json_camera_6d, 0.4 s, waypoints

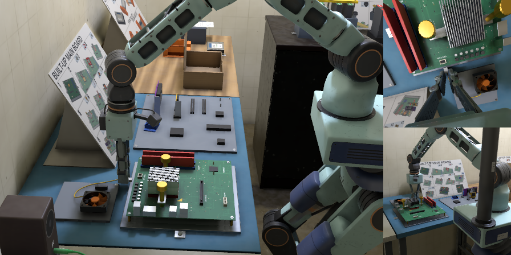R -168 114 1233, -4 88 48, -3 47 -88, 11. Base. Camera 727, 3 -88 -48
{"arm": {"position": [-0.168, 0.114, 1.233], "rotation": [0.999, 0.045, -0.006, -0.027, 0.475, -0.880], "gripper": 0.011}, "base": [0.000, 0.000, 0.000]}

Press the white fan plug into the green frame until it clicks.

{"arm": {"position": [-0.159, 0.113, 1.232], "rotation": [0.999, 0.045, -0.006, -0.027, 0.475, -0.880], "gripper": 0.010}, "base": [0.000, 0.000, 0.000]}
